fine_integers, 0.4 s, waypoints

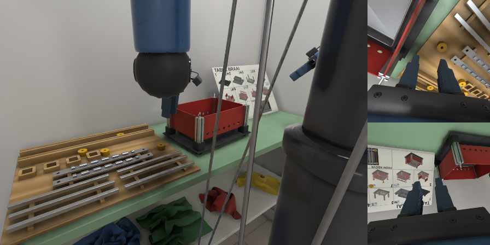R 432 -361 252, 47 53 -70, -75 66 0, 26. L 400 162 142, 9 10 -99, -75 66 0, 36. Base. Camera -283 260 362, 91 -20 -35, -22 -98 0
43192,-36116,25160,-9785,21793,4089,2644,39963,16225,14200,-12439,27537,833,3621,0,0,0

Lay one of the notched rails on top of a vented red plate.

43200,-36109,25157,-9785,21796,4089,2644,37561,22199,10990,-18503,24603,715,3621,-3,4,2
